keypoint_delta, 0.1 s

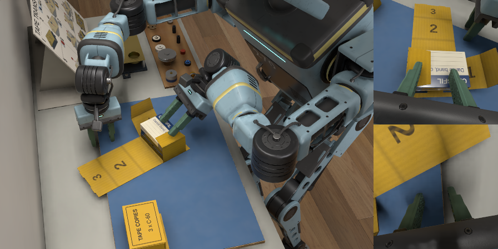R -228 1022 962, 0 100 -1, -93 0 -36, 40. L -46 964 959, -65 68 -33, -42 3 91, 46. Base. Camera 1046, 0 71 71, 100 0 0

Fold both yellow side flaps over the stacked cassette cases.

R499503499496500498505500501 L498507496502504508506506500 B500500500
